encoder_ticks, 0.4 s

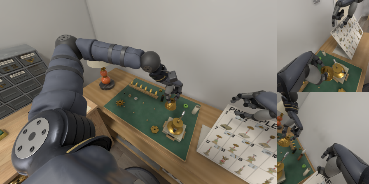R joints 72 60 -61 128 63 -43 29, 508 -96 319, 35 36 -87, 61 61 50, 16, tips 15 25 124, 15 69 125, 6 43 75, -10 40 66, -21 39 60. L joints 111 59 -106 127 84 -49 51, 450 114 258, -12 -23 -97, -89 46 0, 11, tips 15 -30 124, 15 -66 125, 7 -45 63, -10 -43 56, -22 -42 51. Torso joints 660. Base. Camera 114 51 613, 55 44 -71, 63 -78 0
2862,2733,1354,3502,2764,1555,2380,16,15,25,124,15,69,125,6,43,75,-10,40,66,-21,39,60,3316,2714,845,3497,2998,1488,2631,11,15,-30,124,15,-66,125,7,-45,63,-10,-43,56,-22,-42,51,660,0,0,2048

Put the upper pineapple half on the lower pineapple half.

2862,2732,1353,3502,2763,1554,2381,17,15,25,124,15,69,125,6,43,75,-10,40,66,-22,39,60,3329,2578,886,3455,2990,1463,2744,0,17,-45,119,18,-50,120,7,-44,64,-11,-42,56,-21,-41,51,660,0,0,2048
